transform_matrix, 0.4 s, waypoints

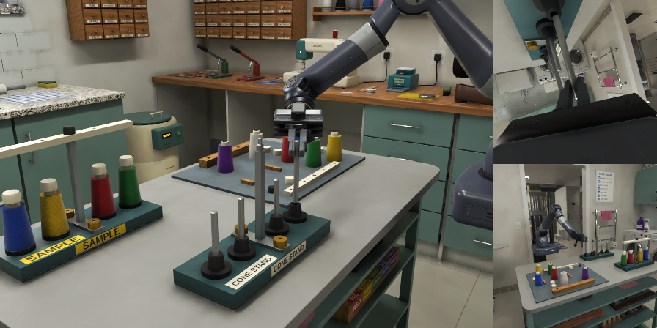R 446 372 997, -43 79 -43, -88 -47 1, 11. Base. Camera -32 1207 1274, 56 -77 -31, -81 -59 -1
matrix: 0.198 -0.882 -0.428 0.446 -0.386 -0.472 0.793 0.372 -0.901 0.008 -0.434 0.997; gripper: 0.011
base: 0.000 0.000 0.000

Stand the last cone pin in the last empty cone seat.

matrix: 0.200 -0.882 -0.427 0.447 -0.387 -0.472 0.792 0.373 -0.900 0.007 -0.436 0.980; gripper: 0.000
